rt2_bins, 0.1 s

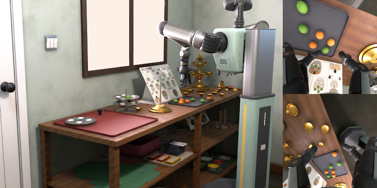R 489 -384 199, -1 0 -100, -100 0 1, 69, tips 0 -44 145, 23 101 131, 0 43 147, -23 101 131. L 472 66 143, 2 2 -100, -51 86 1, 47, tips 0 33 145, 23 -100 131, 0 -32 147, -23 -102 129. Base. Camera -1413 1855 532, 79 -59 -17, -60 -80 0

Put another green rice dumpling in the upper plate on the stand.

0 128 128 128 128 128 128 115 128 128 128 128 128 128 128 128 128 128 128 128 124 109 119 128 129 138 159 128 128 128 128 128 128 128 128 128 128 128 128 128 128 128
